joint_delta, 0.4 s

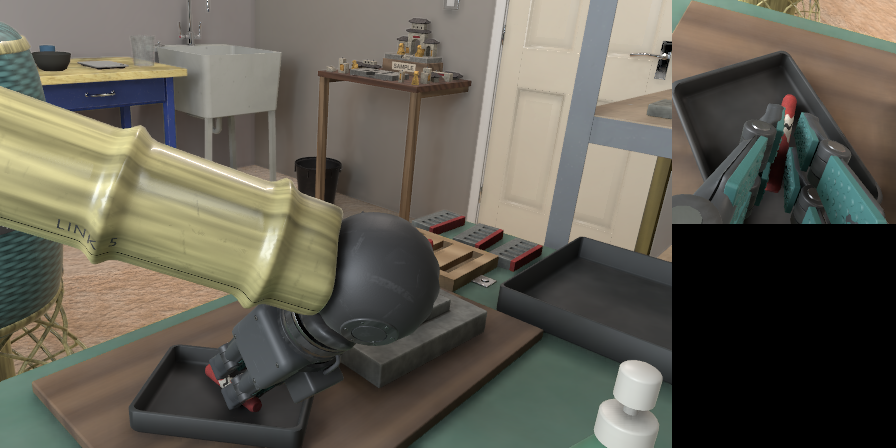R joints 118 27 48 79 -22 -97 52, 733 -125 50, -66 23 -72, 33 94 0, 12. Torso joints 514. Camera 1028 -505 387, -44 83 -36, 87 48 5

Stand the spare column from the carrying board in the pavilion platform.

R501500500500501499500510
